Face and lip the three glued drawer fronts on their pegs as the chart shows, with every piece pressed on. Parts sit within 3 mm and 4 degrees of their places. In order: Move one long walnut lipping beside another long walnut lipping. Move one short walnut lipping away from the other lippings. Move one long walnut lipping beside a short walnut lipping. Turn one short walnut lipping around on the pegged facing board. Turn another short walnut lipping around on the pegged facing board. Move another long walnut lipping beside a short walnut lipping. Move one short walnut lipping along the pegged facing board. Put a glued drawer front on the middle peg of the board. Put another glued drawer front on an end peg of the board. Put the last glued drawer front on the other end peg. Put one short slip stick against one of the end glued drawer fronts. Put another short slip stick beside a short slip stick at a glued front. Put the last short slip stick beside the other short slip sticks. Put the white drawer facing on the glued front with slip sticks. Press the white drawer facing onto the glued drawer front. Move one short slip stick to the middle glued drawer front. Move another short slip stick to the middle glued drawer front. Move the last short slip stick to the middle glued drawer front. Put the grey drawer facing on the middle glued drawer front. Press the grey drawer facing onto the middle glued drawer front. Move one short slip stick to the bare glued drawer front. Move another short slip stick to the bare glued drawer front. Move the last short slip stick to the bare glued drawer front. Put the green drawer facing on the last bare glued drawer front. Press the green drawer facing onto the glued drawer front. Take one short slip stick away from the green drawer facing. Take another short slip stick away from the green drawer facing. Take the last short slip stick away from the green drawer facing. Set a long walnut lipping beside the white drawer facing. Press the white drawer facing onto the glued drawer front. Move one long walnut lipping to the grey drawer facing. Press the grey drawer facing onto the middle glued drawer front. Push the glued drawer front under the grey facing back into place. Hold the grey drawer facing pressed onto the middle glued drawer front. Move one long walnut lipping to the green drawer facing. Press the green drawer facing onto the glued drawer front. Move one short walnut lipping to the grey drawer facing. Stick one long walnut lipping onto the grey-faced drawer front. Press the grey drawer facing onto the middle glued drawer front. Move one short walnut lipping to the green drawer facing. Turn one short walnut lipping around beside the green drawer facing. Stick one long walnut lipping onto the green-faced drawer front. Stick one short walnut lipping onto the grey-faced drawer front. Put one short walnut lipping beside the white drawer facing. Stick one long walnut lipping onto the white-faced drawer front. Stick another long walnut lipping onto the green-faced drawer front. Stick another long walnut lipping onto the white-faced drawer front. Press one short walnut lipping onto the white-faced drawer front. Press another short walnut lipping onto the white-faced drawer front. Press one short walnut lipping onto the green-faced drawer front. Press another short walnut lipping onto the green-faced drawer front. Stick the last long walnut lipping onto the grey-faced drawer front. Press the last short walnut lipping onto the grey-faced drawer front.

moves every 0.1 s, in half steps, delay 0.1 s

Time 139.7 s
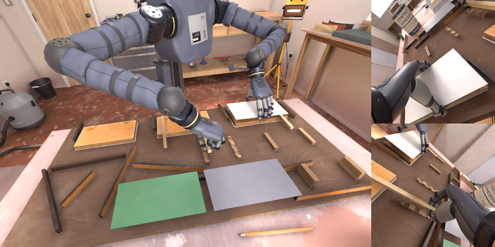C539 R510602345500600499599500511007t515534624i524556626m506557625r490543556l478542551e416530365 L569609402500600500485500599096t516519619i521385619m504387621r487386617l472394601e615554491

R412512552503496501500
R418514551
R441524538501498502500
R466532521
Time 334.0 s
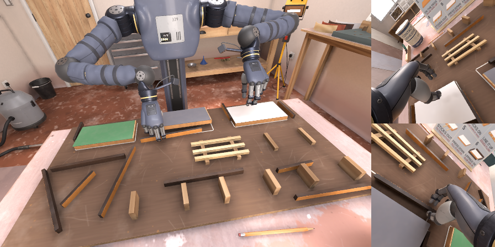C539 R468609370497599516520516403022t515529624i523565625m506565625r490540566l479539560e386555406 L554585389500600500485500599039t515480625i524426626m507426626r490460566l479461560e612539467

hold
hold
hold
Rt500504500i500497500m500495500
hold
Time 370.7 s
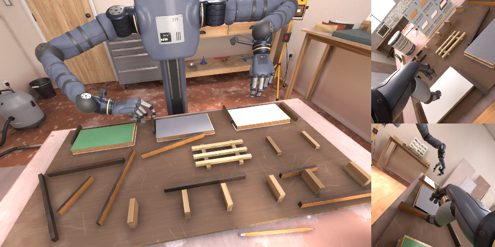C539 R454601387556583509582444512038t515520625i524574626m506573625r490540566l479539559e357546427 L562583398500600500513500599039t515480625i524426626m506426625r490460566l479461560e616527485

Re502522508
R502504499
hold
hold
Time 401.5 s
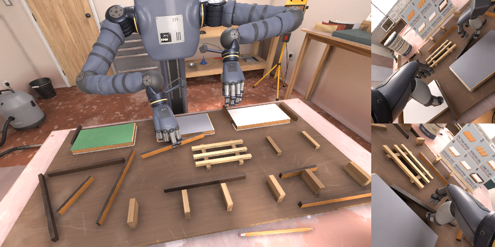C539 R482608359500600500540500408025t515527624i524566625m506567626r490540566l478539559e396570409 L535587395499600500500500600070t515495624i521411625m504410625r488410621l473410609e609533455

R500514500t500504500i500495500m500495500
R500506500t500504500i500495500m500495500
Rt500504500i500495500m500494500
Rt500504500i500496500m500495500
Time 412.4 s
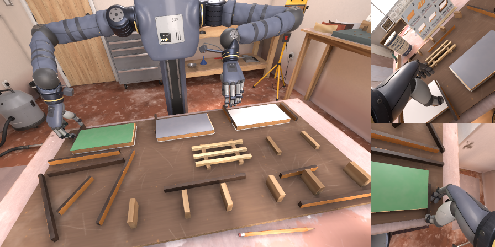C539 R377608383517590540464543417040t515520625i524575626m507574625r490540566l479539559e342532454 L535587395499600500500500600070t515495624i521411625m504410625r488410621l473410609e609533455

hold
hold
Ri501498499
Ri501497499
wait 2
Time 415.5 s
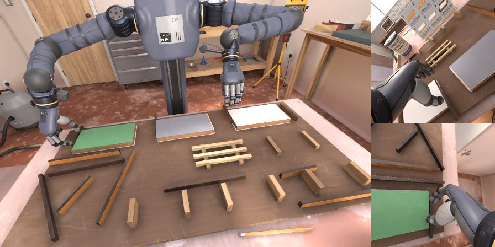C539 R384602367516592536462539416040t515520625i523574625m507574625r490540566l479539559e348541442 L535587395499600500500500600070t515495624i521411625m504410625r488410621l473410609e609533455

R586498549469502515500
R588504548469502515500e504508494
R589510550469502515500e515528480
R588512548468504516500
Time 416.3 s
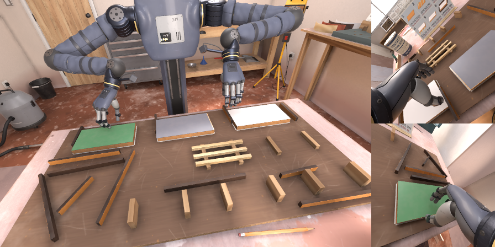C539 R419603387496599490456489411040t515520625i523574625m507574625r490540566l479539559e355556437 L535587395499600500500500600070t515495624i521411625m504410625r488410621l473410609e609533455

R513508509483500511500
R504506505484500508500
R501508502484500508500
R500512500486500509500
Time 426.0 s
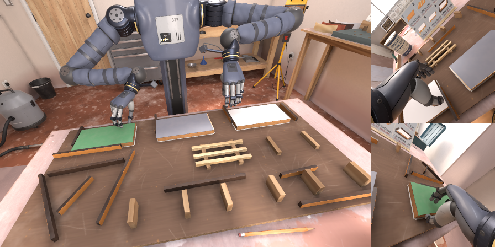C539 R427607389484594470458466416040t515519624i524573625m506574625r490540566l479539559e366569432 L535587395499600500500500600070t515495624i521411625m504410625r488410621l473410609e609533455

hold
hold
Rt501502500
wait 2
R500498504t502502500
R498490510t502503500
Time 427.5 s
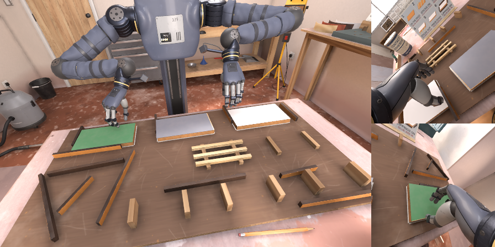C539 R425602385495600493456492410039t515520624i524573625m506574625r490540566l479539559e360560432 L535587395499600500500500600070t515495624i521411625m504410625r488410621l473410609e609533455

R460496426531498482500
R459500424532496484500
R461506425532496484500e508482476
R463510429532498484500
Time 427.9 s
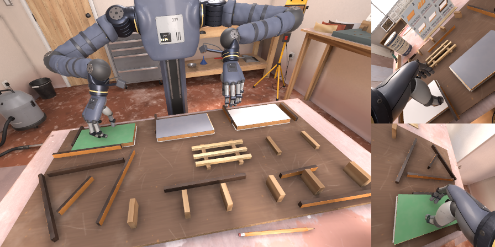C539 R417601370507598518459519411039t515520624i524573625m506574625r490540566l479539559e358554431 L535587395499600500500500600070t515495624i521411625m504410625r488410621l473410609e609533455

R468516440527498487500
R478522455520498490500
R487530473509498496500
R493534490502500499500
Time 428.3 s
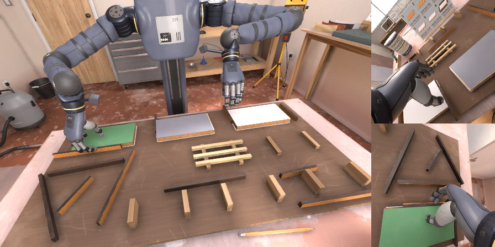C539 R410604357516591538464542417039t515520624i524573625m506574625r490540566l479539559e362553424 L535587395499600500500500600070t515495624i521411625m504410625r488410621l473410609e609533455

R496530502
R500518504
R500508504
R500504504500500500500
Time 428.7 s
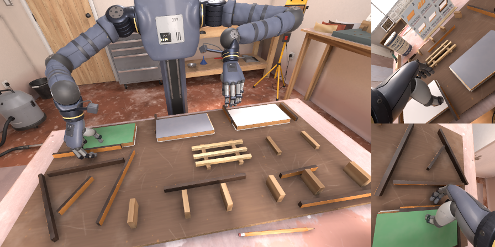C539 R409609356517590539464543417039t515520624i524573625m506574625r490540566l479539559e363555424 L535587395499600500500500600070t515495624i521411625m504410625r488410621l473410609e609533455

R499502503
R499502503
R499502503
R499502503
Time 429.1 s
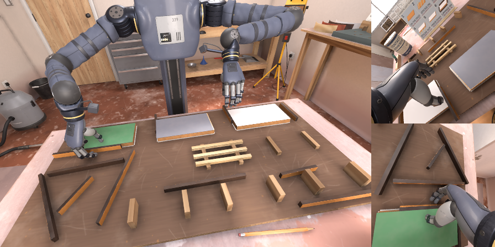C539 R409610357517590539464543417039t515520624i524573625m506574625r490540566l479539559e363555425 L535587395499600500500500600070t515495624i521411625m504410625r488410621l473410609e609533455

R499500503
R499500503
R500502504
R500502504
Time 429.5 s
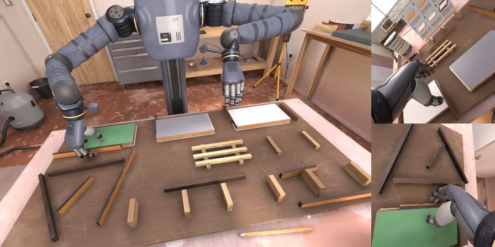C539 R409609358517590539464543417039t515520624i524573625m506574625r490540566l479539559e362555425 L535587395499600500500500600070t515495624i521411625m504410625r488410621l473410609e609533455

hold
hold
hold
R501500493
R503492488m500499500
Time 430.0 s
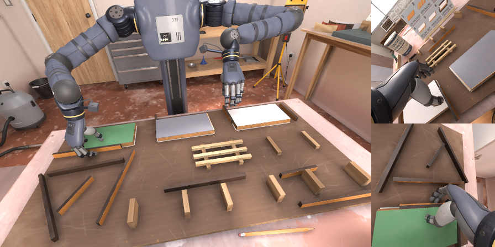C539 R409609358517590539464543417039t515520624i524573625m506575625r490540566l479539559e362555426 L535587395499600500500500600070t515495624i521411625m504410625r488410621l473410609e609533455

R500472491
R490458503
R463466525
R434480543
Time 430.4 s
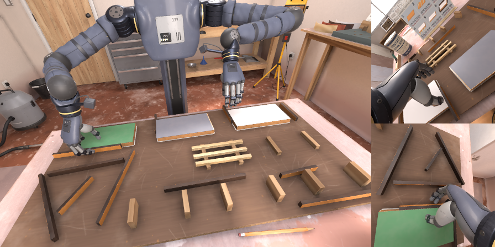C539 R408604357517590539464543417039t515520624i524573625m506574625r490540566l479539559e362553425 L535587395499600500500500600070t515495624i521411625m504410625r488410621l473410609e609533455

R415492555
R408500558
R412506556
R419512553
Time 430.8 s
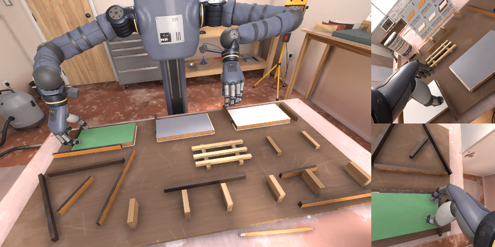C539 R391601368517591539464543417039t515520624i524573625m506574625r490540566l479539559e350545439 L535587395499600500500500600070t515495624i521411625m504410625r488410621l473410609e609533455

R438520541
R459526526
R481532511
R495534503
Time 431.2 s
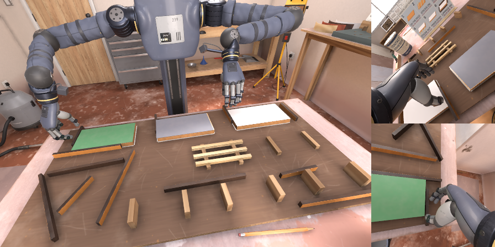C539 R377605377517590539464543417039t515520624i524573625m506574625r490540566l479539559e344536450 L535587395499600500500500600070t515495624i521411625m504410625r488410621l473410609e609533455

R506524499
R510510497
R509502500
R509500500
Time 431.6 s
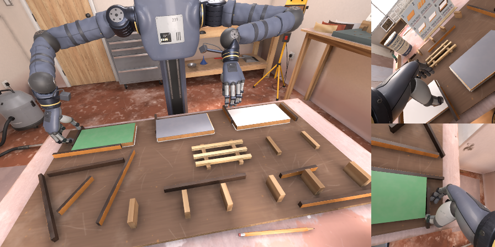C539 R377609377517590539464543417039t515520624i524573625m506574625r490540566l479539559e344537450 L535587395499600500500500600070t515495624i521411625m504410625r488410621l473410609e609533455

hold
R505502497
hold
R504502500
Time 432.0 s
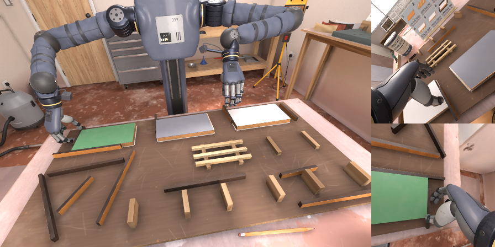C539 R378609377517590539464543417039t515520624i523573625m506574625r490540566l479539559e344537449 L535587395499600500500500600070t515495624i521411625m504410625r488410621l473410609e609533455

hold
R504502500
R504502500
Ri501500501
hold
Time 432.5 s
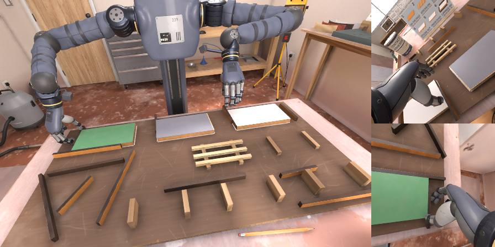C539 R379609377517590539464543417039t515520624i523574626m506574625r490540566l479539559e344538449 L535587395499600500500500600070t515495624i521411625m504410625r488410621l473410609e609533455

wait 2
R497500499
R490494498
R490478498i501499499
R494462496500498500500i500500499
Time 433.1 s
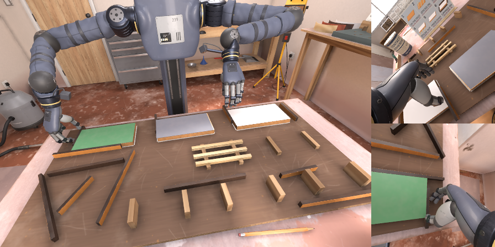C539 R377608377517590539464543417039t515520624i524574626m506574625r490540566l479539559e344537450 L535587395499600500500500600070t515495624i521411625m504410625r488410621l473410609e609533455

R490470485500488500500
R483486470500476500500
R479498461500470500500
R476502456500468500500
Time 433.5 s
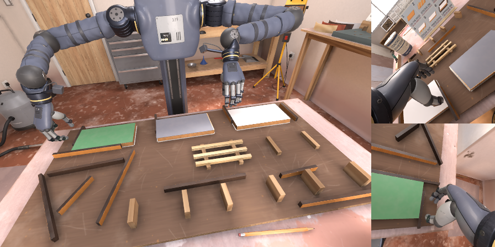C539 R374602372512590541474543413039t515520624i524574625m506574625r490540566l479539559e344537449 L535587395499600500500500600070t515495624i521411625m504410625r488410621l473410609e609533455

R475502454500466500500
R476500456500466500500e516514465
R476502456498466501500
R477502458498468501500
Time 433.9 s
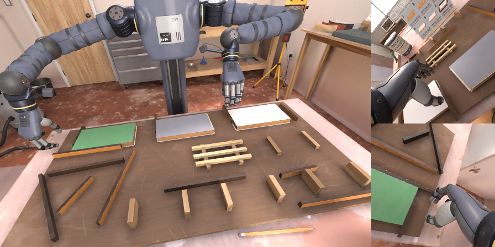C539 R368602363502590543497543410039t515520624i524574625m506574625r490540566l479539559e348542442 L535587395499600500500500600070t515495624i521411625m504410625r488410621l473410609e609533455

R482502467501474502500
R486502476499480503500
R492502488498490501500
hold
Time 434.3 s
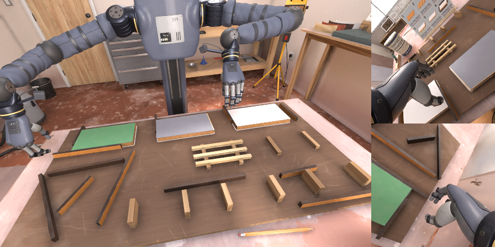C539 R364602356493590543513543411039t515520624i524574625m506574625r490540566l479539559e352545435 L535587395499600500500500600070t515495624i521411625m504410625r488410621l473410609e609533455

R500502500500500500500
hold
R502502499
hold
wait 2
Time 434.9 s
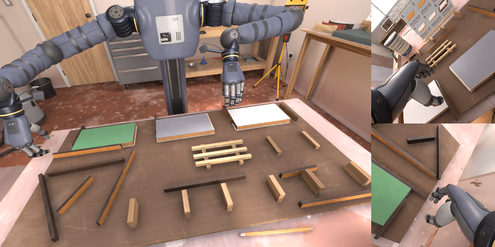C539 R364602356494590542513543411039t515520624i524574625m506574625r490540566l479539559e352545435 L535587395499600500500500600070t515495624i521411625m504410625r488410621l473410609e609533455

R517498512493506499500
R532496524487514500500
R545494538482520500500
R558494545477524498500
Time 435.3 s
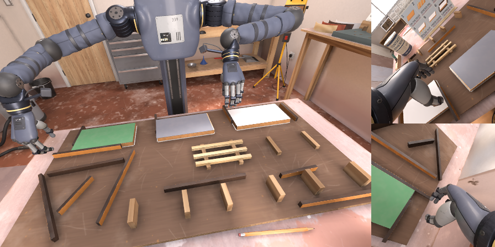C539 R370601360497594535505535406039t515520624i524574625m506574625r490540566l479539559e347541443 L535587395499600500500500600070t515495624i521411625m504410625r488410621l473410609e609533455

R564496549475526499500
R567498550474526502500
R568502549474526502500
R568504549474526502500
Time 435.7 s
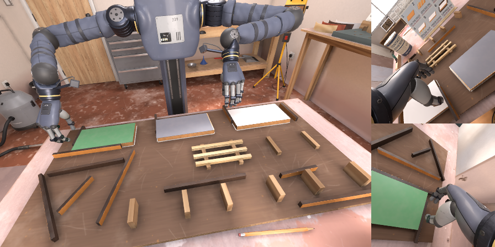C539 R383600369501598518489518402039t515520624i524574625m506574625r490540566l479539559e343534451 L535587395499600500500500600070t515495624i521411625m504410625r488410621l473410609e609533455

R568508549475528503500
R567512547476528505500
R567516547477526507500
R565516546478526509500
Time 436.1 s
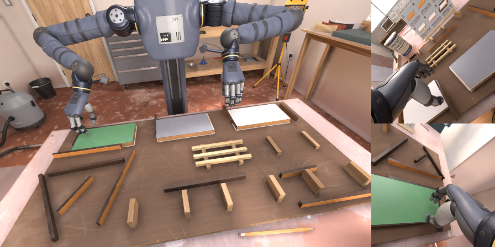C539 R399602381498600496467496406039t515520624i524574625m506574625r490540566l479539559e344537452 L535587395499600500500500600070t515495624i521411625m504410625r488410621l473410609e609533455

R553514536478522509500
R540512527480516510500
R523508515480508510500
R510506506482502509500
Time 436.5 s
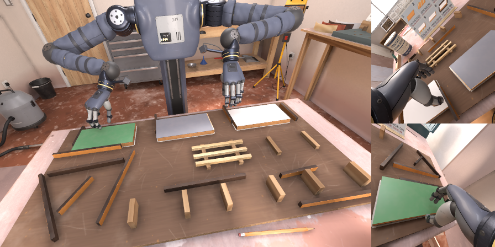C539 R407604386492598483457481412039t515520624i524574625m506574625r490540566l479539559e348549448 L535587395499600500500500600070t515495624i521411625m504410625r488410621l473410609e609533455

R504504503482500509500e507514496
R501506502485500510500
R502516499490500507500
R502524499
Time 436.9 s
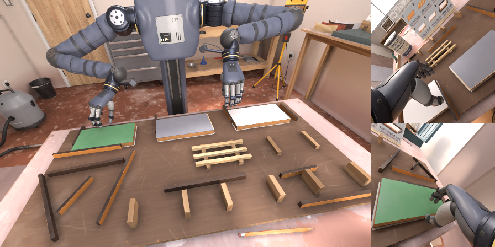C539 R408605386485594470458466416039t515520624i524574625m506574625r490540566l479539559e350555447 L535587395499600500500500600070t515495624i521411625m504410625r488410621l473410609e609533455

R502516495498500501500
R501508493
hold
hold
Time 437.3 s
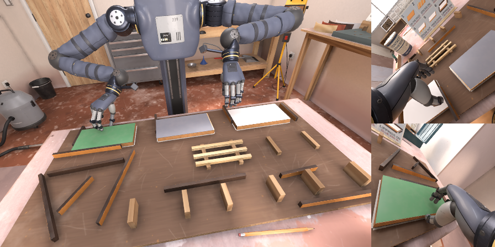C539 R408607385484594469458466416040t515520624i524574625m506574625r490540566l479539560e351556447 L535587395499600500500500600070t515495624i521411625m504410625r488410621l473410609e609533455

hold
R499490503
R499480507502500499500
R500480504509500496500
R499486498516500492500
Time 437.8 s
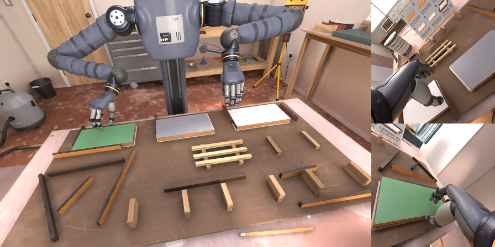C539 R408605386485594470458466416040t515520624i524574625m506574625r490540566l479539559e350555447 L535587395499600500500500600070t515495624i521411625m504410625r488410621l473410609e609533455

R499492494522500489500
R498498492523498489500
R498498479523490489500
R499496465524480490500
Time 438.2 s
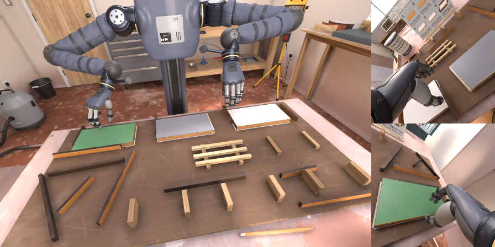C539 R408603386492598484457482412040t515520624i524574625m506574625r490540566l479539559e348550447 L535587395499600500500500600070t515495624i521411625m504410625r488410621l473410609e609533455

R500496458524476490500
R500498455524474490500
R500498453525474492500
R499500452523474493500
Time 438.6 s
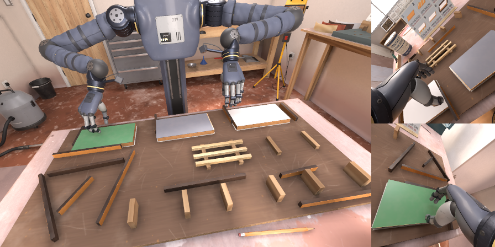C539 R408602378500600502472502404040t515520624i524574625m506574625r490540566l479539559e347545445 L535587395499600500500500600070t515495624i521411625m504410625r488410621l473410609e609533455

R501502453524474495500
R501504453525474497500
R501506453526474498500
R502508454526474498500e533514448
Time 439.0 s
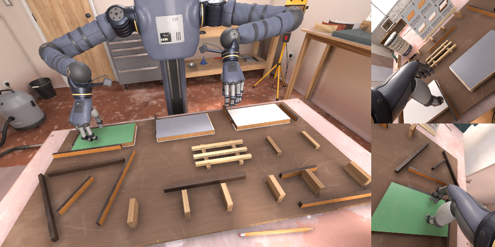C539 R408602368502598521491521403040t515520624i524574625m506574625r490540566l479539559e351548439 L535587395499600500500500600070t515495624i521411625m504410625r488410621l473410609e609533455

R504508458524474499500
R503510461521476501500
R502520472514484502500
R501528484508490503500
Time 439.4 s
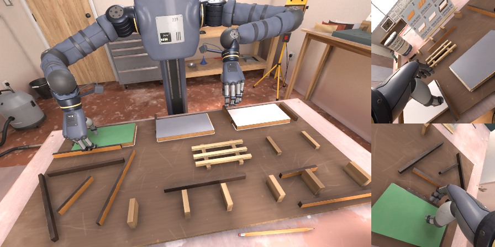C539 R408603360496592539509539408040t515520624i524574625m506574625r490540566l479539559e359552428 L535587395499600500500500600070t515495624i521411625m504410625r488410621l473410609e609533455

R500530496
R501526502500498500500
R500518504
R498508505
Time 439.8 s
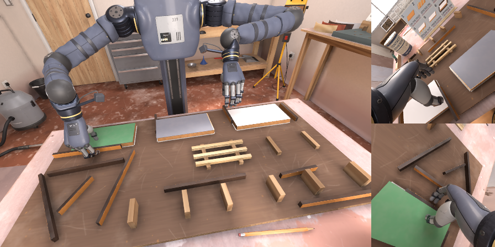C539 R408609358494590542514543411040t515520624i524574625m506574625r490540566l479539560e362554425 L535587395499600500500500600070t515495624i521411625m504410625r488410621l473410609e609533455

R498502505
hold
R501502502
R501502502
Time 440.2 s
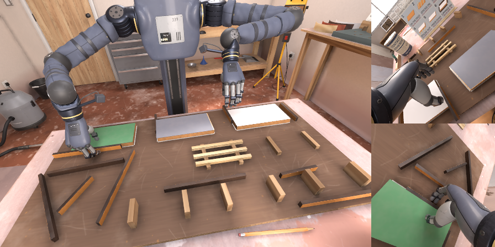C539 R408609359494590542514543411040t515520624i524574625m506574625r490540566l479539559e361554426 L535587395499600500500500600070t515495624i521411625m504410625r488410621l473410609e609533455

R501502502
hold
hold
R501502502
hold
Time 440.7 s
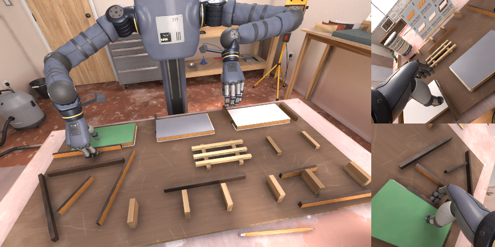C539 R408609359494590542514543411040t515520624i524574625m506574625r490540566l479539559e361554426 L535587395499600500500500600070t515495624i521411625m504410625r488410621l473410609e609533455

hold
hold
R499502503
hold
hold
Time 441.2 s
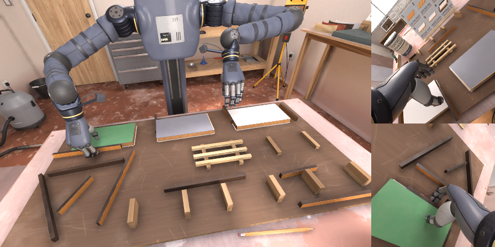C539 R408609360494590542514543411040t515520624i524574625m506574625r490540566l479539559e361554427 L535587395499600500500500600070t515495624i521411625m504410625r488410621l473410609e609533455

hold
R501502502
hold
R499502503i499499501
hold
hold
Ri500498500
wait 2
R502500495i500497499m500498500
R503492488
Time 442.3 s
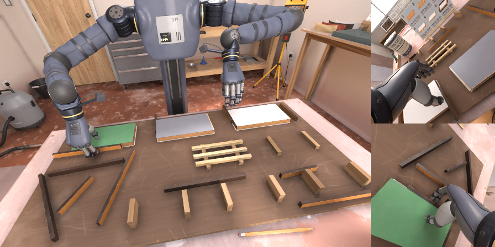C539 R408609360494590542514543411040t515520624i524575626m506575625r490540566l479539559e360554427 L535587395499600500500500600070t515495624i521411625m504410625r488410621l473410609e609533455

R500472491500502500500
R492458502500506500500i500501500m500501500
R469466518500516500500m500501500
R444482532500528500500
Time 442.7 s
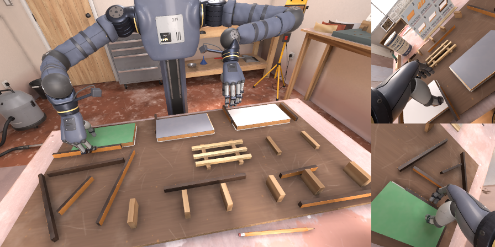C539 R405602360496590542508543410039t515520624i524573625m506574625r490540566l479539560e359551428 L535587395499600500500500600070t515495624i521411625m504410625r488410621l473410609e609533455

R429494541500536500500i500501500
R424500546500538500500
R424502546502538499500
R428506544502536499500
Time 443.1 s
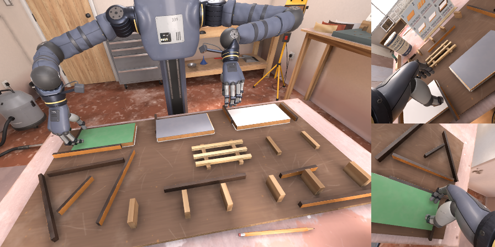C539 R391601368507591542486542410039t515520624i524574625m506574625r490540566l479539560e351546438 L535587395499600500500500600070t515495624i521411625m504410625r488410621l473410609e609533455

R434510539500534500500
R445516533500528500500
R464526522501518502500
R483534511501510502500
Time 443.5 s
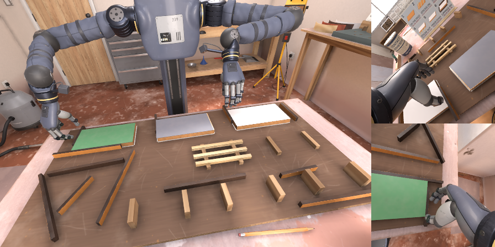C539 R378604376516590539466543416039t515520624i524574625m506574625r490540566l479539560e344536449 L535587395499600500500500600070t515495624i521411625m504410625r488410621l473410609e609533455

R497530504
R504522500
R506512499
R507506501
